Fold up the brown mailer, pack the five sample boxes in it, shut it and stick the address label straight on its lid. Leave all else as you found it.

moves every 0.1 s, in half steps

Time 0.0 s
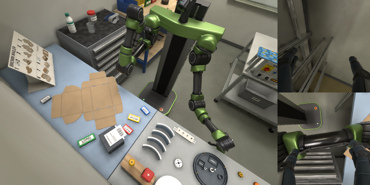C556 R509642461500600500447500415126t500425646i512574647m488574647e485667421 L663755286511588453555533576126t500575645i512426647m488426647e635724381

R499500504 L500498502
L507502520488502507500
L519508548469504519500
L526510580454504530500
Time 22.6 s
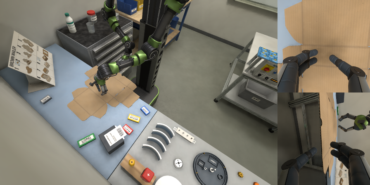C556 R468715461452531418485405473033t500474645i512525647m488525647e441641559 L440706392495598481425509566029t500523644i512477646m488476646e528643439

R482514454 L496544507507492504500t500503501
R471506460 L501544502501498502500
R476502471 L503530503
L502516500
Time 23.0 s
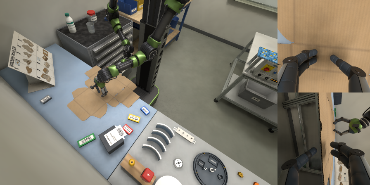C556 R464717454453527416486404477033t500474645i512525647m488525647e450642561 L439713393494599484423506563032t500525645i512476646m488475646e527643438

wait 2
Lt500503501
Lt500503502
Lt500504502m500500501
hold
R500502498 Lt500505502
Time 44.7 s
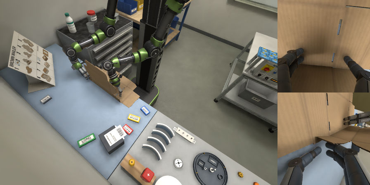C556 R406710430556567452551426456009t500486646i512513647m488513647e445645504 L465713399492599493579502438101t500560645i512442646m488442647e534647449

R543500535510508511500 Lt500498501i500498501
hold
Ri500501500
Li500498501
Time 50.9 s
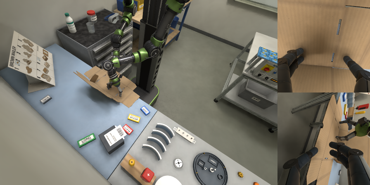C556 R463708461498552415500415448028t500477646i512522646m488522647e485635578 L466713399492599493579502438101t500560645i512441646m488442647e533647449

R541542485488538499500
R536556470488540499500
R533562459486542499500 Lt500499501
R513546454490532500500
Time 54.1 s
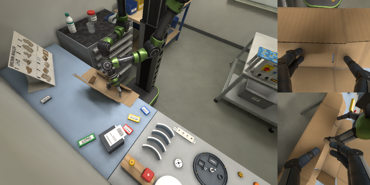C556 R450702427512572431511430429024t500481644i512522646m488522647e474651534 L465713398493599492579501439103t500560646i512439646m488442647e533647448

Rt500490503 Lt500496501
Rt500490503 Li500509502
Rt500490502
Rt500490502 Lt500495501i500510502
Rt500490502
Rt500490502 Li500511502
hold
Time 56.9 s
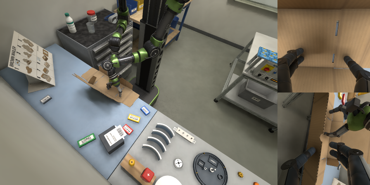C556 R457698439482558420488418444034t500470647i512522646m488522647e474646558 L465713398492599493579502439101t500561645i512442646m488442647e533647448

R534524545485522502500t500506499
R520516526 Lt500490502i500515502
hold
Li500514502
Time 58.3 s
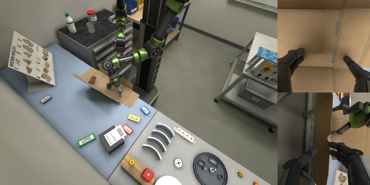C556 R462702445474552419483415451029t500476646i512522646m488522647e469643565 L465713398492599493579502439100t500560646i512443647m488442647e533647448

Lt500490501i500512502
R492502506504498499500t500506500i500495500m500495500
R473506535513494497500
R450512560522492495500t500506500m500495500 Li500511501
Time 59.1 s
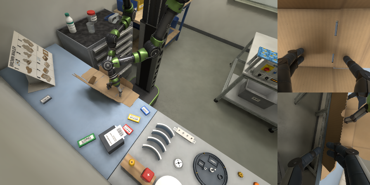C556 R446706460484569430484428433012t500485645i512515646m488514647e487641565 L465713398492599493579502439100t500559645i512442647m488442647e533647448

R440530533t500501500i500498500m500499500
R459530508511496498500 Lt500491502i500511502
R455522489i500500501
R440512477504496501500 Li500510501
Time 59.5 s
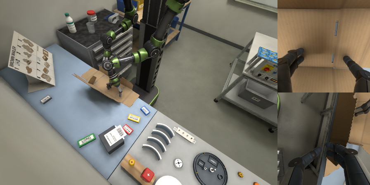C556 R438710462487574434485432428009t500487646i512513646m488513647e492644557 L465713398492599493579502439100t500559646i512442647m488442647e533647449

R430504466502482500500t500499500
R431500452502466500500
R444500441500452500500
R459500432500442500500
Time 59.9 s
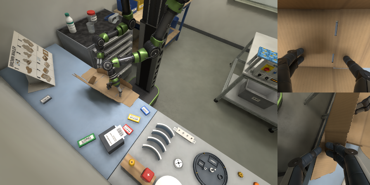C556 R428710454501574433500433426009t500486645i512513647m488512646e486649543 L465713398492599493579502439100t500559646i512442646m488442647e533647449

R476500430500438500500
R490498434502436500500 Li500509502
R503498437502436500500 Lt500491502
R515500440502436500500i500506502
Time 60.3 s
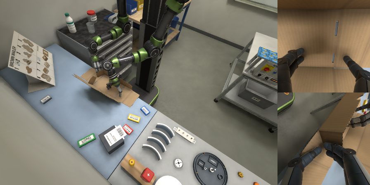C556 R426710444525574438527433431007t500486645i512508645m488513647e476651531 L465713398492599493579502439100t500560646i512443647m488442647e533647448

R525502447500436500500i500508503
R534500455500436500500i500507502 Li500507502
R539500466500436500500
R543500476500436502500 Lt500492501
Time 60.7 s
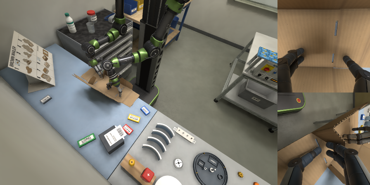C556 R432710437547574451550433446010t500486645i512514647m488513647e468651523 L465713398493599493579502439099t500559646i512443647m488442647e533647448

R547500485500436502500 Li500507502
R545500493500442500500
R532500497500462500500
Ri500501500 Lt500493501i500507502
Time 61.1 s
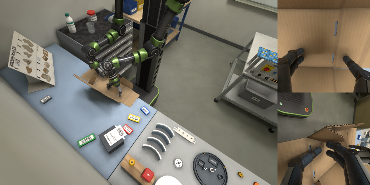C556 R439710436559574467564433463011t500486645i512515647m488513647e466651519 L465713398492599493579502439099t500558646i512442647m488442647e533647448

R506500501500494500500
hold
Ri500500501 Lt500494501i500506501
Ri500499500
hold
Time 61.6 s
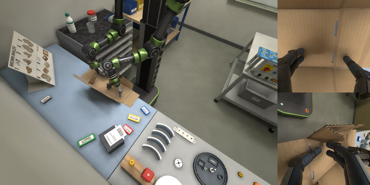C556 R439710436559574468565433465011t500486645i512515647m488513647e466651519 L465713398492599493579502439099t500559645i512442647m488442647e533647448

hold
Ri500499500 Li500505501
Ri500499500
Ri500498500
Lt500494501
Lt500495502
Li500504502
hold
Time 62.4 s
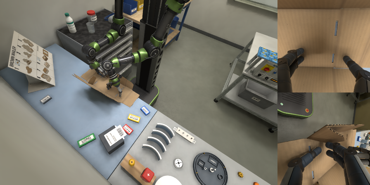C556 R439710436559574468565433464010t500486645i512513647m488513647e466651519 L465713398493599493579502439100t500559646i512443647m488442647e533647448

Ri500500499
Lt500495501
Li500503501
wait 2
Li500502501
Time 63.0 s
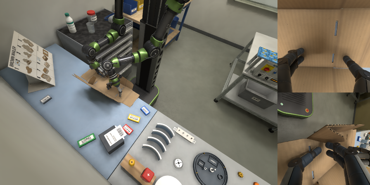C556 R439710436559574468565433464009t500486645i512512646m488513647e466651519 L465713398492599493579502439099t500559646i512443647m488442647e533647448

R496500499500506500500
R484500500500524500500i500501501 Lt500496500
R469500501500542500500
R461500507500554500500 Li500502501
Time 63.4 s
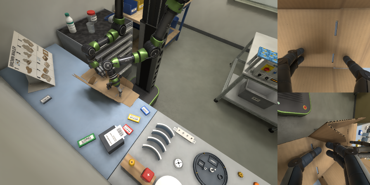C556 R436710436554574460559433455010t500486645i512513647m488513647e466651520 L465713398492599493579502439100t500559645i512442647m488442647e533647448

R458500512500558500500 Li500501501
R462500522500560500500
R464500530500560500500
R471498536500560500500
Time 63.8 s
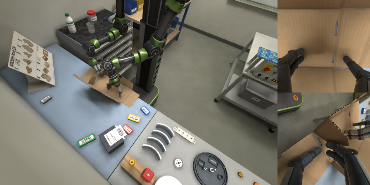C556 R429710439539574445542433440010t500486645i512513647m488513647e470651525 L465713398492599493579502439100t500559645i512442647m488442647e533647448

R475500541500560500500 Lt500497501i500501500
R485500546502560500500
R485500552502554500500
R475494560500536500500 Lt500497502i500500501
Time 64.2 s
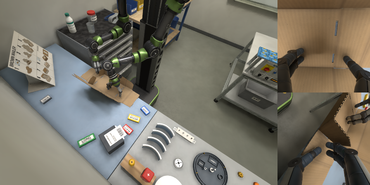C556 R425710447516574435517433428010t500486645i512513647m488513647e477651532 L465713398492599493579502439100t500559645i512443646m488442647e533647448

R466492562
R473494543
R487498521 Li500499501
R497500505
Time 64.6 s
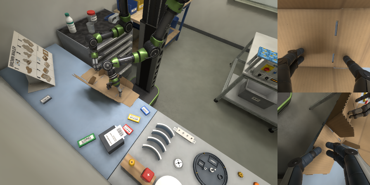C556 R421709454514574434514433427010t500486645i512513647m488513647e480651534 L465713398493599493579501439100t500559646i512443647m488442647e533647448

hold
hold
R493460504t500494500i500505500m500506500 L505486503t500495500i500505500m500506500
R485428502503496503500t500486500i500514500m500514500 L511456497503502503500t500490499i500511500m500512500
R483420475514484512500t500478500i500522500m500522500 L533438459513500515500m500512500
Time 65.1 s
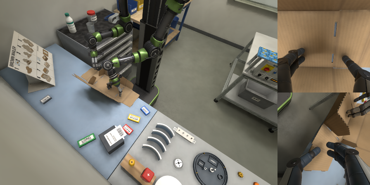C556 R419705455513574434514433427019t500481646i512517647m488517647e480651534 L466711398493600494579502438091t500555646i512446647m488446647e534647449

R492442442525468523500t500474500i500527500m500527500 L561434418522498528500t500490499i500511500m500512500
R502462416532456528500t500472500i500528500m500529500 L585446389532498539500t500488500i500512500m500512500
R510474408536452531500t500474500i500527500m500527500 L591452374535498544500t500487500i500512500m500512500
R519480408537452534500i500518499 L579464363538498548500t500488500i500512500m500512500
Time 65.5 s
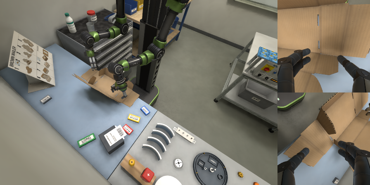C556 R418697446515584448535446423073t500454646i512544648m488545647e470651525 L474702386477597507578522441068t500543645i512458647m488459646e542648445

R525484414537452534500 L558476356539498551500t500488500i500512500m500512500
R531488423536454531500 L521502365539498551500t500488500i500512500m500512500
R534490430532456528500 L486522379540498549500t500488500i500512500m500512500
R537492435530458528500 L459540422541498549500t500488500i500513500m500512500
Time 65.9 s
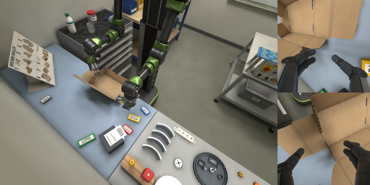C556 R422695430508596473566475430100t500441646i512558647m488558647e464650511 L481700360448580531564560453036t500527645i512474647m488474647e541643427

R539492431532454530500 L444552478547498553500t500488500i500513500m500512500
R535514443526462527500 L448548518540498547500t500495499i500504499m500504499
R523554464517474516500 L467532527t500484494i500513496m500513496
R509588488 L483512519509498513500t500498500i500502500m500502500
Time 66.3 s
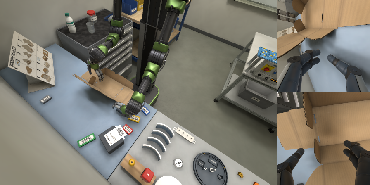C556 R427696421498599489582496443100t500440646i512558647m488558647e465648500 L473707358431556546547583469017t500518645i512483646m488483646e538635413

R502604500501496502500 L493502511t500490497i500509498m500508498
R499594504 Lt500504503i500499502m500499502
R499572504 Lt500496499i500504499m500503499
R500544502 L485504513t500489496i500509497m500509497
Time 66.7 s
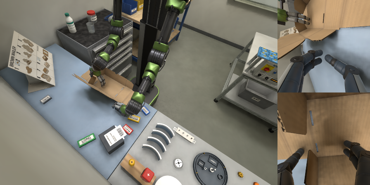C556 R428712420496600491584498446100t500440646i512558647m488558647e465647499 L472708359429553546544585471005t500511644i512489646m488489645e538635413

L458510529t500502502i500498501m500498501
L460514538499500498500
R499518504i500501501 L497510530494500490500t500509504m500494503
Rt500502500 L539504526490498483500
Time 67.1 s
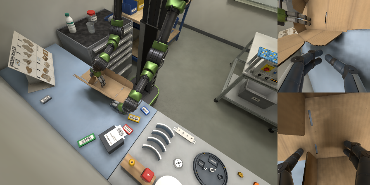C556 R428714420496599491584498446102t500439645i512558646m488558647e464647499 L467710364430555546546584470007t500512645i512488646m488488646e536636416

L563498530487494478500t500502500
Rt500502500 L561494544487492478500
Rt500502501 L552492556487490478500
Ri500501502 L539490569490492483500
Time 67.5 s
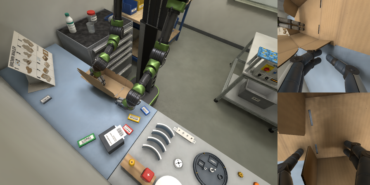C556 R428714420496600491584498446101t500439645i512558646m488558647e464647499 L477709370436566538557575466010t500514645i512487647m488487647e543644429

L525488576495492488500
Rt500503501 L509488580498490493500
L493488579500486498500
Rt500503501 L479492575500482500500i500499500
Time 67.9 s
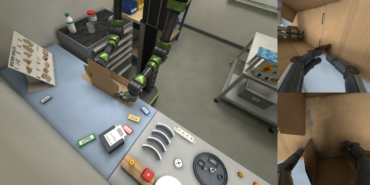C556 R428713420497600491584498446101t500440645i512558647m488558647e464647499 L480707382437571532563571468009t500514645i512488647m488487647e549649443

R501520502 L464494570500480500500
L462498554500484500500
L473498533502490500500i500498500
hold
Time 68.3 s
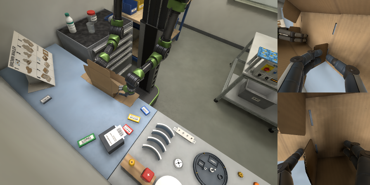C556 R428713420497599491584498446101t500440645i512558647m488558647e464647499 L475707392435571526566570474009t500514645i512488646m488488647e552651450

L495500503
Lm500499500
Rt500504502
L493502502500498500500
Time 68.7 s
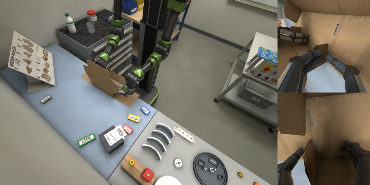C556 R428713420497600491584498446101t500440645i512558647m488558647e464647499 L475707392434570526566571475010t500514645i512487646m488488647e552651450

R499520504i500502500 L473506510500490500500i500501500
Rt500504501 L449510516500480500500m500498500
Rt500503500i500499500m500499500 L431516512500472500500
R499520504t500506501i500496501m500496501 L428516501500470500500
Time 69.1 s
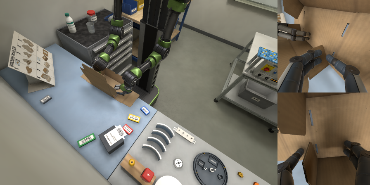C556 R428713420496600491584499446101t500440646i512559646m488558647e464647499 L468708394432570520568571481009t500514645i512487646m488488646e551650451

Rt500509501i500493501m500493501 L448512495500476500500
Rt500507501i500494501m500495500
Rt500505501i500495501m500499500 Lm500498501
Ri500496501 Lm500498501
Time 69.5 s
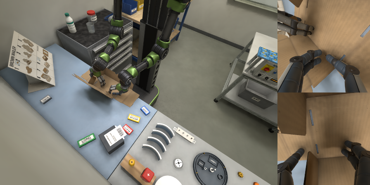C556 R428714420496600491584499446098t500441645i512560646m488553647e464647499 L462709393430570513569571488010t500514645i512487646m488487646e548650449

Rt500503500m500503499
Rt500502500i500497501 Lm500498501
Rm500503499
Rt500502501i500498501
Rt500501501
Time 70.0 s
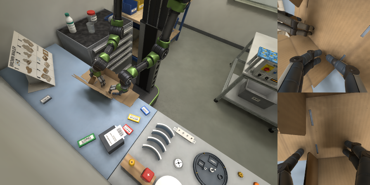C556 R428714420496600491584498446100t500440645i512559646m488556647e464647499 L462709393430570513569571488010t500514645i512487646m488486647e548650449

Rm500501500 L498502500m500499501
hold
Rm500501500
hold
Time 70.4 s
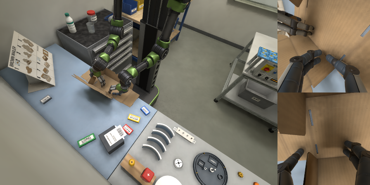C556 R428714420496600491584499446101t500440645i512559646m488557647e464647499 L462710393430570513569571488010t500514645i512487646m488486647e548650449

Ri500499501 Lm500501500
hold
hold
hold
Lm500501499
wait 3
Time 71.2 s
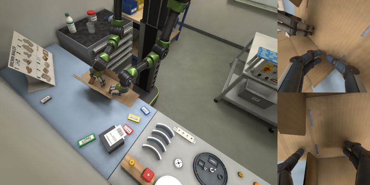C556 R428714420496600491584499446101t500440645i512559646m488557647e464647499 L462710393430570513569571488010t500514645i512487646m488487646e548650449

L504498501500502500500
L530490503500516500500
L561484505500530500500
L581484489500536500500
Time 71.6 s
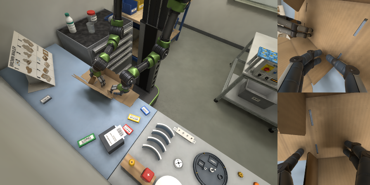C556 R428714420496600491584499446101t500440645i512559646m488557647e464647499 L466708393431570518568571483009t500514645i512487646m488487646e550650450

L582488467500536500500
L570496441500532500500
L555502429499528498500
L532504444499520498500
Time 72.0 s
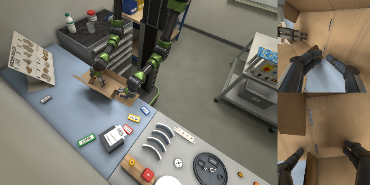C556 R428714420496600491584499446101t500440645i512559646m488557647e464647499 L479707386436570531563571470009t500514645i512487646m488487646e550650446

L516502469
hold
hold
hold
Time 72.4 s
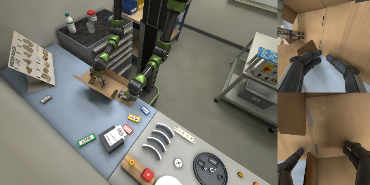C556 R428714420496600491584499446101t500440645i512559646m488557647e464647499 L481707382438571534562571467009t500514645i512487646m488487646e549649443

hold
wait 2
L496500501
hold
hold
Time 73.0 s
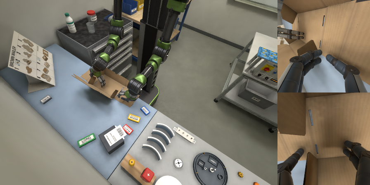C556 R428714420496600491584499446101t500440645i512559646m488557647e464647499 L480707382438571533563571467009t500514645i512487646m488487646e549649443

hold
L516480537500482500500
L533458574500464498500
L548440607500450498500
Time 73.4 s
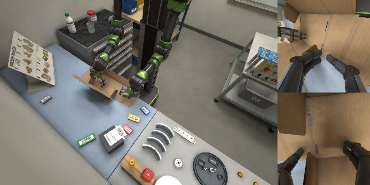C556 R428714420496600491584499446101t500440645i512559646m488557647e464647499 L484704388435571525567570475009t500514645i512487646m488487646e552650449

L552432616499446498500
L553436618500444498500
L553444620500442498500
L552464624502440499500
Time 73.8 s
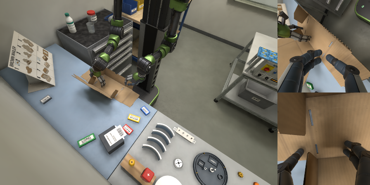C556 R428714420496599491584499446101t500440645i512559646m488557647e464647499 L491694405431572505572569494009t500514645i512487646m488487646e568650472

L551486628503438497500
L549518621502434499500
L540546607500432498500
L520574562500430498500
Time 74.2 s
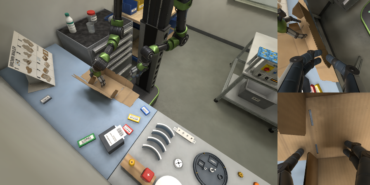C556 R428714420496599491584499446101t500440645i512559646m488557647e464647499 L500697427436574477569568525009t500514645i512487646m488487646e591643485

L498590518502434499500
L484580490502454500500
L484560480502476500500
L497532462
